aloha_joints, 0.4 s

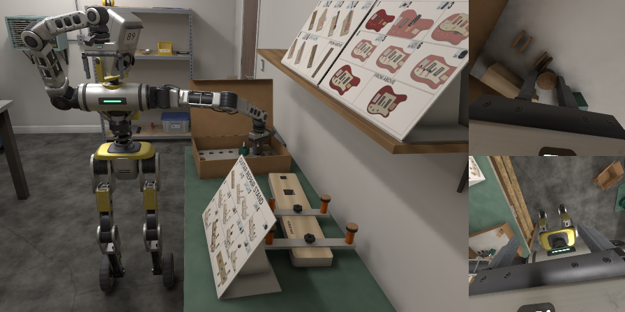R joints 157 6 -104 76 -25 103 -111, 278 22 512, 0 0 -100, 0 -100 0, 110. L joints 97 71 113 69 -104 -63 -101, -45 703 34, 0 0 -100, 58 -81 0, 37. Torso joints 473. Base. Camera 1594 334 783, -90 13 -42, 13 99 4
[1.695, 1.243, 1.976, 1.202, -1.816, -1.105, -1.756, 0.33, 2.734, 0.105, -1.808, 1.323, -0.432, 1.797, -1.932, 1.00, 0.473, 0.000, 0.000, 0.000]

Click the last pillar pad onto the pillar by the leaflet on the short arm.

[1.717, 1.189, 1.823, 1.255, -1.752, -1.223, -1.782, 0.00, 2.734, 0.106, -1.808, 1.323, -0.432, 1.797, -1.932, 1.00, 0.473, 0.000, 0.000, 0.000]
